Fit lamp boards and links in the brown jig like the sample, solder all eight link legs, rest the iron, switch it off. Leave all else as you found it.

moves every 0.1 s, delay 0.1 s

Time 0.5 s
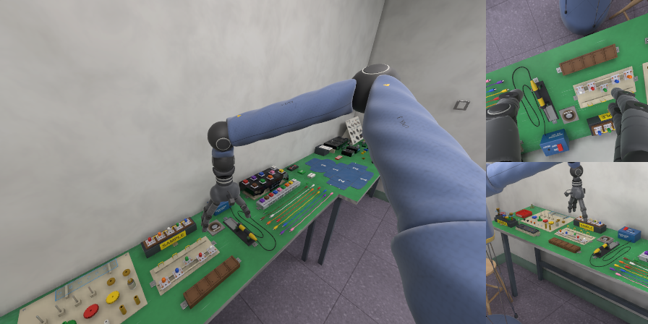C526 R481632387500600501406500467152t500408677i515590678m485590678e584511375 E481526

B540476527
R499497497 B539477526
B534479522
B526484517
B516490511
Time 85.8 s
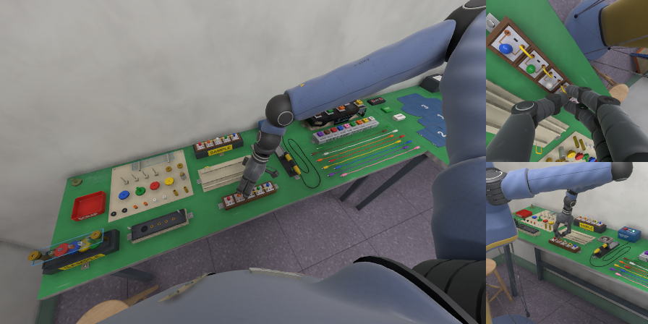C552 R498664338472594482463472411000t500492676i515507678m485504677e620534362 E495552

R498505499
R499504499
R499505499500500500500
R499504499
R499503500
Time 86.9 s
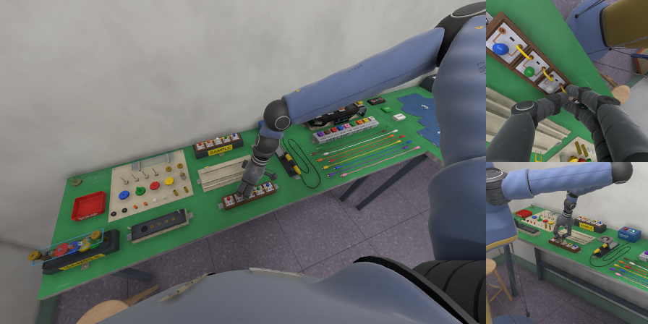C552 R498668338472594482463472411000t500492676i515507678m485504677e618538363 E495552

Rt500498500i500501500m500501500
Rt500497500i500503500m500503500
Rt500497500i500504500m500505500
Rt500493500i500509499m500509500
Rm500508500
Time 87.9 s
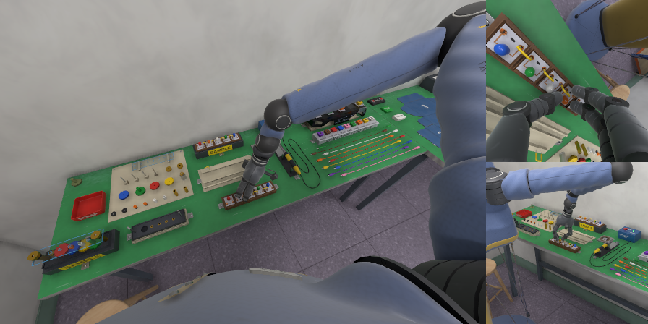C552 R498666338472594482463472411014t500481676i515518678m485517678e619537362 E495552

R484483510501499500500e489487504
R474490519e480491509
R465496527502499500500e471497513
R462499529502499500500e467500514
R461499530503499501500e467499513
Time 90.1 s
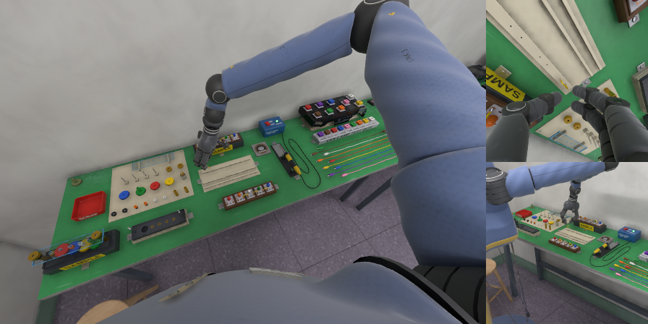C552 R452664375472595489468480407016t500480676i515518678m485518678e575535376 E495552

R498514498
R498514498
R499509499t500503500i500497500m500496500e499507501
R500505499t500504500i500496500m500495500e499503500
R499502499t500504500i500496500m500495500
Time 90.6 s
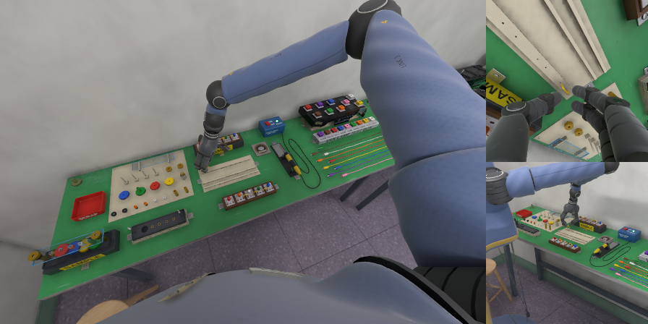C552 R452670375472595489468480407015t500481676i515518678m485518678e574538377 E495552

Rt500504500i500496500m500495500
Rt500504500i500496500m500495500
R500499499t500504500i500496500m500495500
Rt500504500i500496500m500495500
Rt500504500i500496500
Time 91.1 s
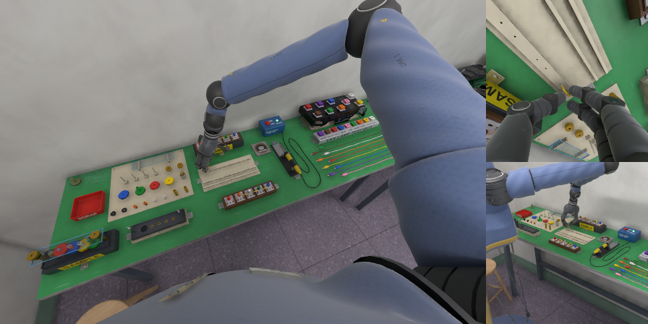C552 R452670375472595489468480407001t500487676i515512678m485510678e574538377 E495552

Rt500501500i500499500m500499500
Rt500503499i500497499m500497499
Rt500506498i500495498m500495498
Rt500507497i500494498m500494498
Rm500495498
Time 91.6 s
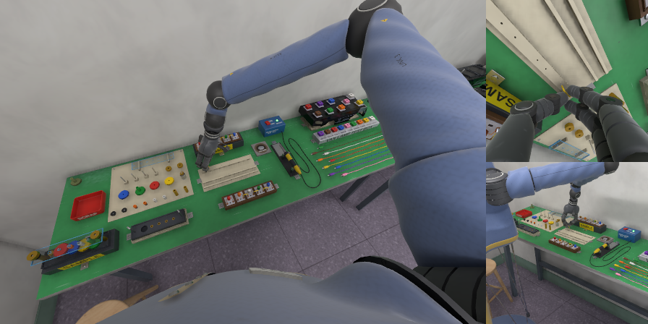C552 R452669375472595489468480407000t500491676i515508678m485506678e574538377 E495552

Rm500495498
Ri500495498
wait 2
R499493499
R499485499
R500477498
R502473496
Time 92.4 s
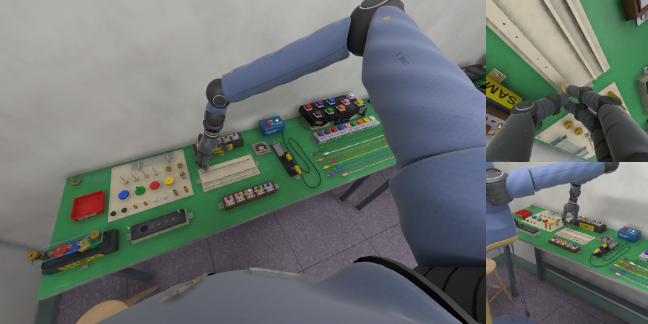C552 R452668375472595489468480407000t500492676i515508678m485504677e574536376 E495552

R508479488499501500500e515488497
R517488478e520492496
R525494469498501500500e528498495
R530498462497501500500e531502493
R533499460497501499500e531502492
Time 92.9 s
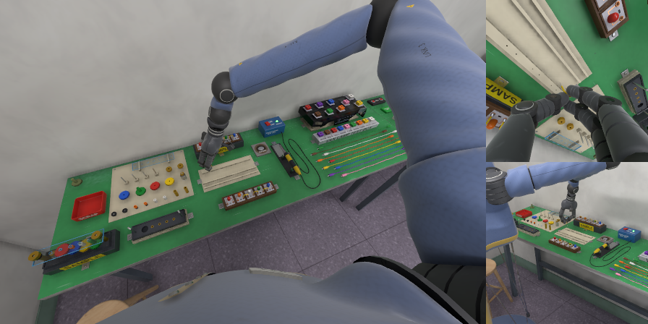C552 R460659366471595488467478408000t500492676i515508678m485504677e584531374 E495552

R533499460497501499500e532503492
R532499460497501499500e533503492
R532500460497501499500e532503491
R529500462497501499500e528504490
R526500467e526503491
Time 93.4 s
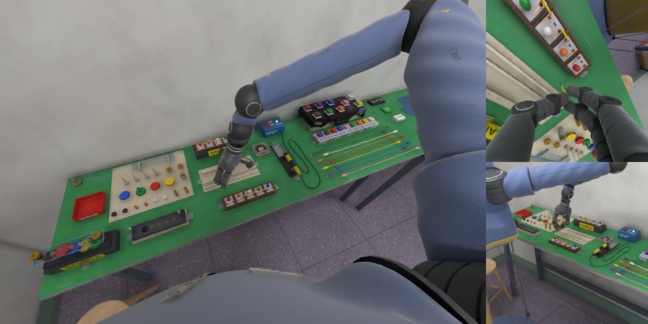C552 R476659347471595485464475410000t500492676i515508678m485504677e600532370 E495552

R518506477498500499500
R510510487
R504510493
R500504497
R499501499500500500500
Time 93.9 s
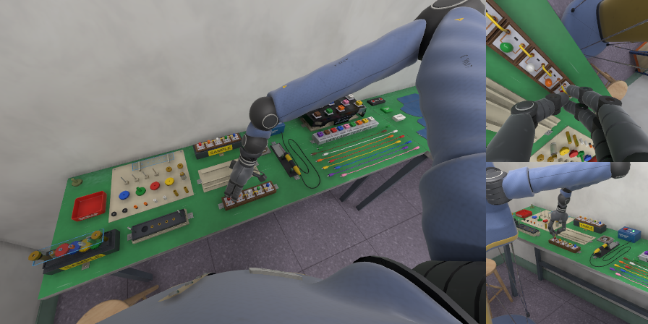C552 R487663334472594483463473411000t500492676i515508678m485504677e608536368 E495552

hold
R499499499
hold
hold
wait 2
R499502499
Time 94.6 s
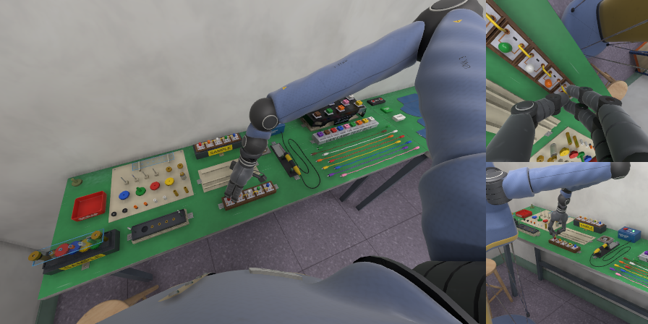C552 R487663334472594483463473411000t500492676i515508678m485504677e608536368 E495552

R500506499500501499500i500494498
R500506499
R499504500
R499504500
R499505499
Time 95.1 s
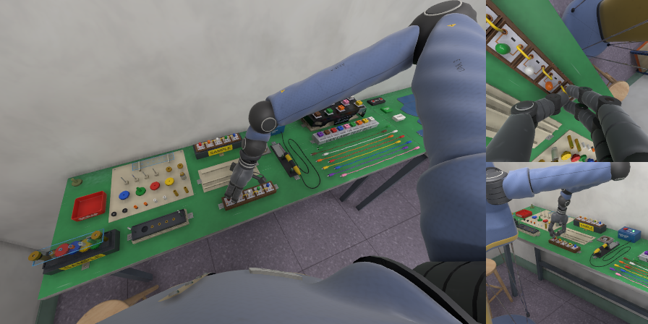C552 R487666334472595483462473412000t500492676i515507678m485504677e607538368 E495552

R499504499
R499503499
hold
hold
hold
R500500499t500503499i500497499m500498499
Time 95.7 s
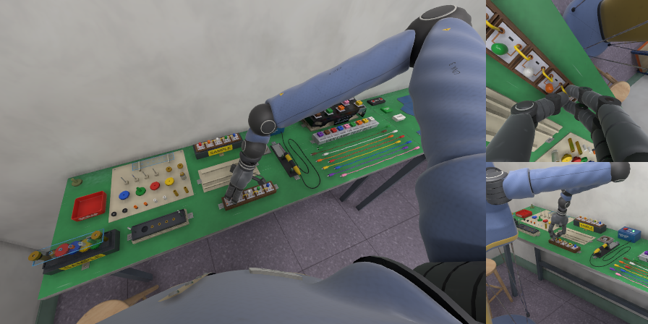C552 R487668334472595483462473411000t500492676i515507678m485504677e607540368 E495552

Rt500501500i500499500m500499500
Rt500498500i500501500m500502500
Rt500497500i500503500m500503500
Rt500496500i500504500m500504500
Rt500492500i500508500m500509500
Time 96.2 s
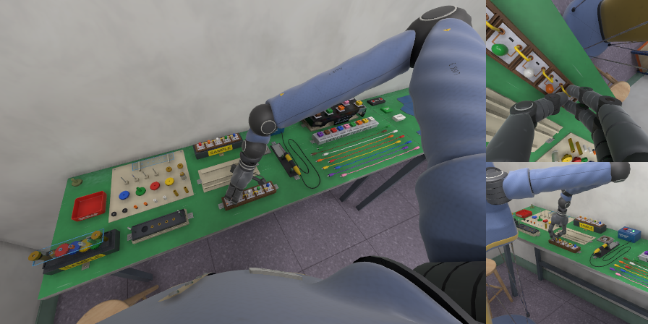C552 R487669334472595483462473411000t500490676i515509678m485506677e607540368 E495552

Rt500494500i500506500m500509500
hold
R499498499t500497501i500504500m500506501
R499489499e503490498
R500480500t500495500i500505500m500505500
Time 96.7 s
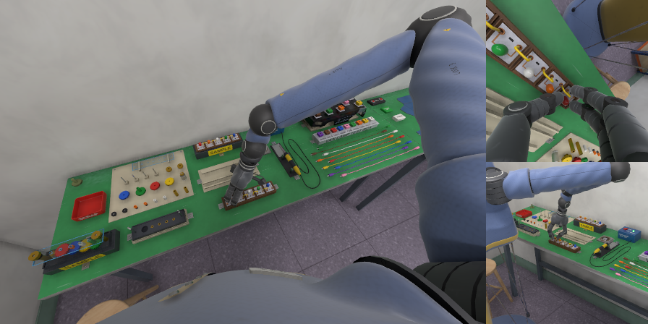C552 R487669334472595483462473411011t500482676i515516678m485516678e607540368 E495552

R507478505501503499500t500490500i500510500m500510500
R516482510501506497500
R527488518500509496500t500494500
R535494525500511495500e530488483
R539496528501513494500e530488482
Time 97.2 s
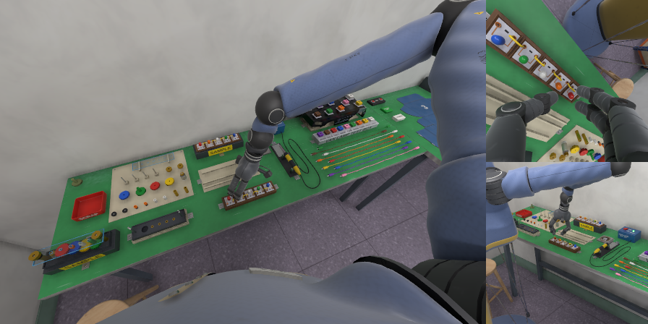C552 R495660339474596486454475415032t500472677i515527678m485526678e615532364 E495552

R539496528501513493500e527490483
R540495528501513493500e528491482
R540496528501514493500e524492483
R540496528502514493500e524493483
R540495528502513493500e521493484
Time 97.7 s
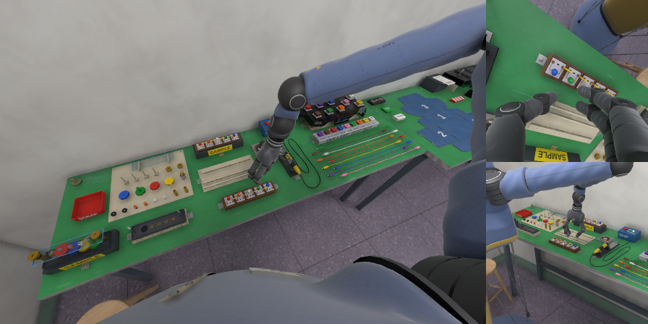C552 R517657356482598492432482429034t500471677i515528678m485527678e629525354 E495552

R540496528501513493500e518494486
R540496529501514493500e516494487
R540496529502513493500e513496488
R539496528502513493500e512496489
R536497526501512494500e511503491
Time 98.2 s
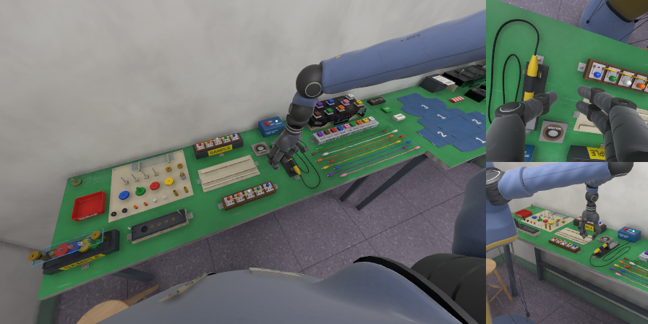C552 R540656372492600498414492449034t500471677i515528678m485527678e640522346 E495552

R531500522501511494500e514516493
R520508514501507496500e508520498
R510513507501504497500
R502509503
R499504500
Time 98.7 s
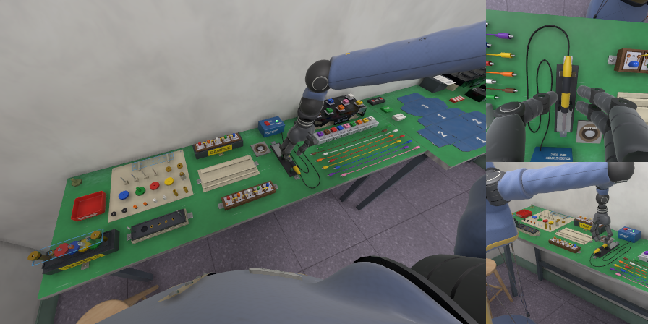C552 R555659383499600499407499464034t500471677i515528678m485527678e644527343 E495552

hold
hold
hold
hold
hold
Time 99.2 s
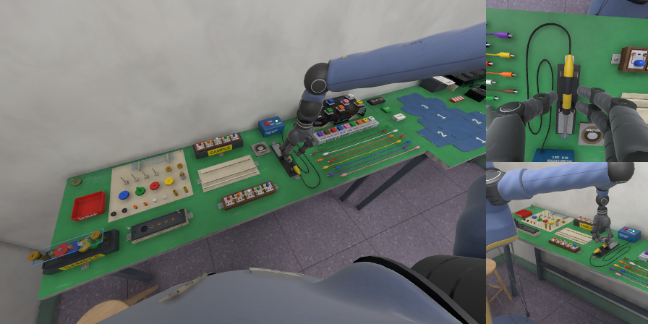C552 R555660383500600500407500464034t500471677i515528678m485527678e644528343 E495552

hold
hold
R498498499
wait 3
R498508499500499500500
R498516499
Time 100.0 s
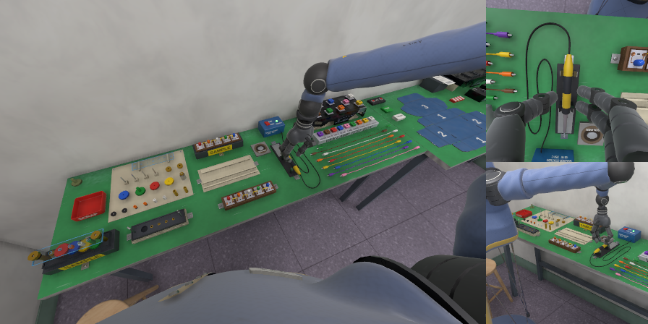C552 R555660383500600500407500464034t500471677i515528678m485527678e644527344 E495552

R498519500
R499517500
R499513499501499500500
R499508498t500504500i500496500m500496500
R499503499t500505500i500495500m500495500
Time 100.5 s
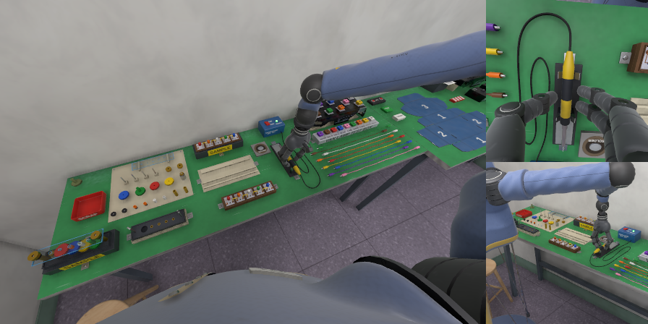C552 R554670383500600500407500463034t500471677i515528678m485527678e642533346 E495552

R499501499t500505500m500495500
Rt500505500i500495500m500495500
Rt500505500i500495500m500495500
Rt500505500i500495500m500495500
Rt500502500i500495500m500495500
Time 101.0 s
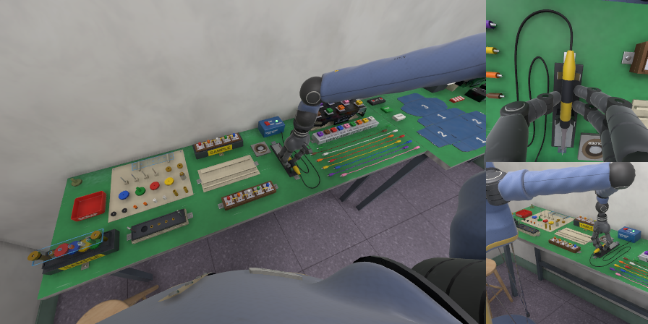C552 R554671383500600500407500463021t500478677i515522678m485521678e642534346 E495552

Rt500504498i500497499m500497499
Rt500513494i500491496m500491496
Rt500521491i500486494m500486494
Rt500522490i500484493m500484493
R499497499
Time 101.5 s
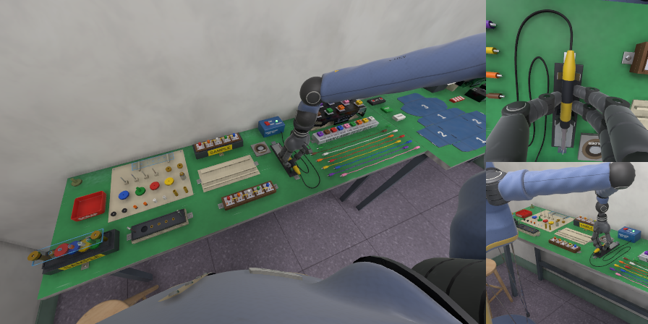C552 R554671383500600500407500463015t500481676i515518678m485518678e642534346 E495552

R499490499t500521491e501494498
R499481499i500485494e503490496
R498473499499500500500e501486496
R496471500498500499500
R490477502494500498500
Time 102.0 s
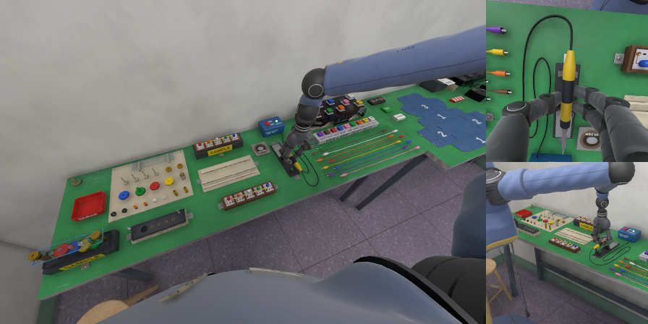C552 R554664383500600500407500463014t500481676i515518677m485518677e643530345 E495552

R484485503490500496500
R478489506487500494500
R475491506485500493500
R473491505483500493500e443495533
R474491505483500493500e437491531
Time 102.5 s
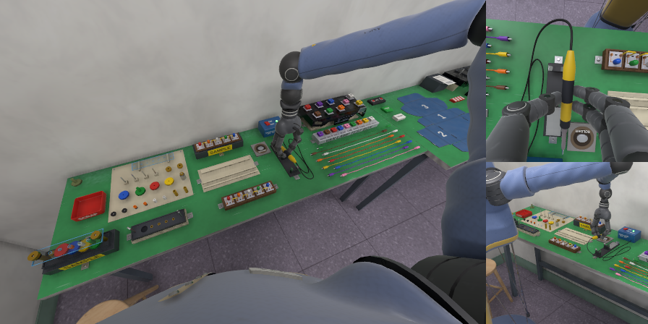C552 R544656385509597477407500463014t500481676i515518677m485518677e625524356 E495552

R474491505484500493500e432488528
R474492505485500493500e431493525
R478494504487500494500e437495519
R483497503489500496500e443494514
R490503501493500497500e456495509
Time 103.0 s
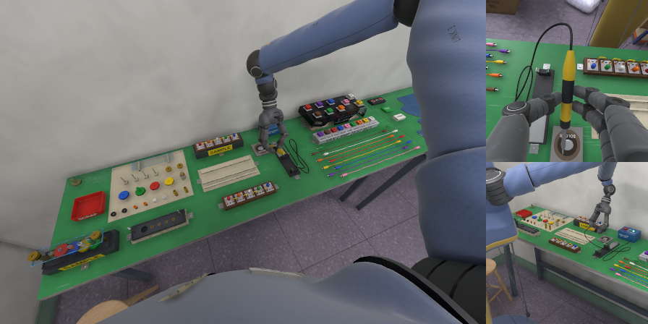C553 R532652387519585451407500463014t500481676i515518677m485518677e591519370 E495552

R494508500497500498500e469495505
R498507499e483500503
R499503499e494503502
Re497505502
hold
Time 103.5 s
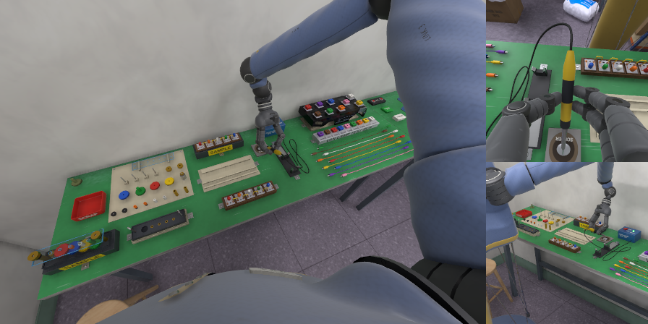C552 R530656387521582447407500463014t500481676i515518677m485518677e577517372 E495552

hold
hold
hold
R499502497
R499506495500501500500
R500507495
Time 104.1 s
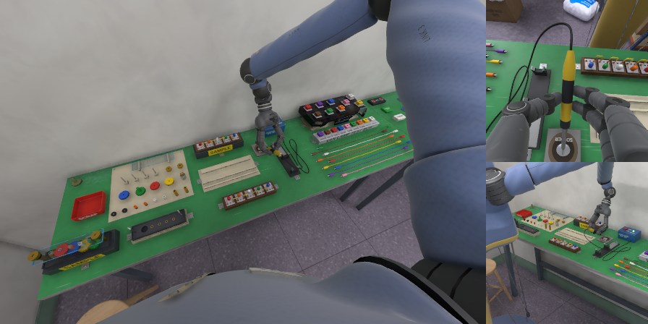C552 R530657387521582447407500463014t500481676i515518677m485518677e578517372 E495552

R500506497
R499503498
R499501499
hold
hold
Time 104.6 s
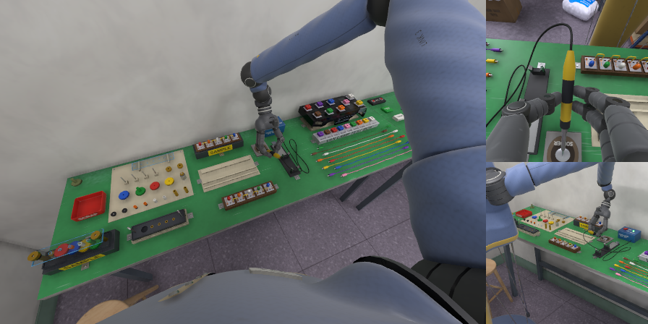C552 R530659386521582447407500464014t500481676i515518677m485518677e578520373 E495552

hold
hold
hold
hold
hold
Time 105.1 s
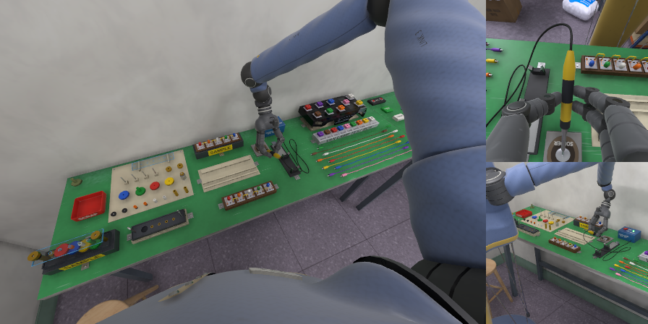C552 R530659386521582447407500464014t500481676i515518677m485518677e578520373 E495552

hold
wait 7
R500491497
R501482494
R503474486e510484494
R504471476e516480491
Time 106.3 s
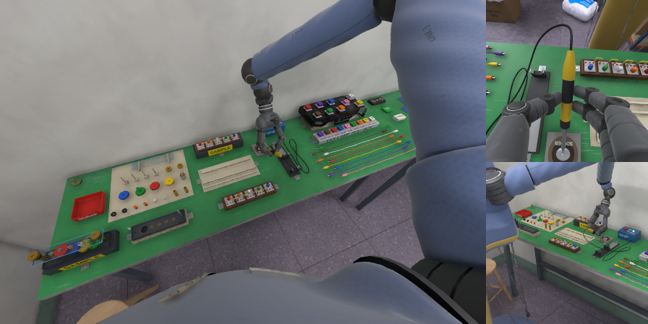C553 R531655384521582447407500464014t500481676i515518677m485518677e580517372 E495552

R499475466e519484491
R491482458499500500500e516493494
R484491453e512500497
R479496452e507506500
R477498450e505508501
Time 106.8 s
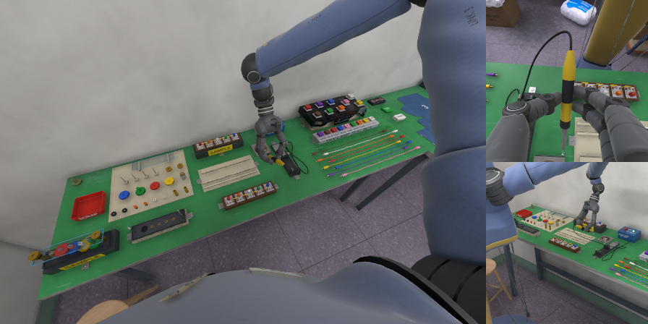C552 R528646366521582447407500463014t500481676i515518677m485518677e589510368 E495552

R477499450e503509502
R477499450e502510503
R477499450e499511504
R477499449e497513505
R477499450e494513506
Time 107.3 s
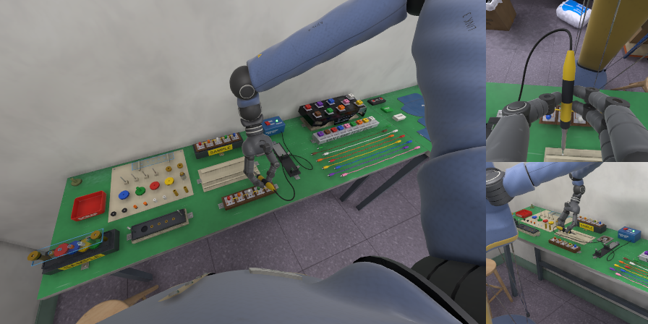C552 R515645337521582447407501463014t500481676i515518677m485518677e590514369 E495552

R477499450e491515507
R478499450e489516507
R478499452e486516507
R480500457e485515507
R481505468e484516507
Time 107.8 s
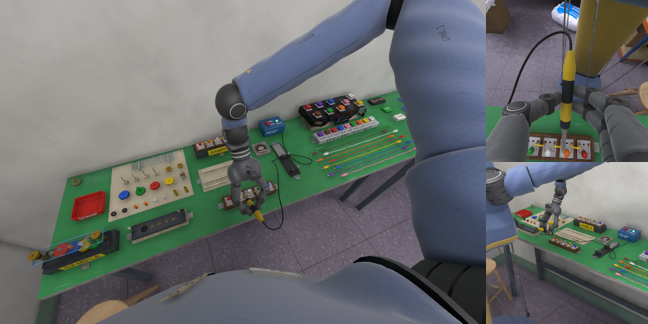C552 R504646311521582447407501463014t500481676i515518677m485518677e582521373 E495552

R483511480e486517507
R487514494
R491514502
R495509502
R497503501
